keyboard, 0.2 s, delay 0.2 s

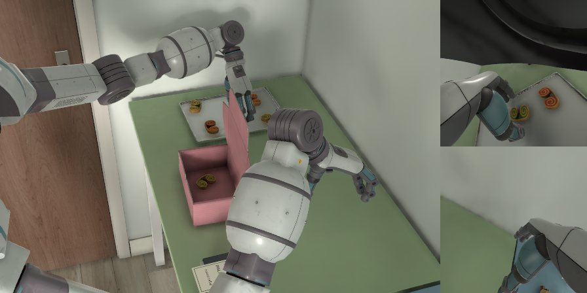R 260 890 891, 0 100 0, 98 0 19, 119, tips 21 -14 152, 30 130 154, 6 130 155. L 66 1105 1500, 3 100 0, -41 1 91, 72, tips 21 -11 153, 30 -104 154, 6 -104 154. Base. Camera 1154, 0 64 77, 100 -1 0

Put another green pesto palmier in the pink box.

-
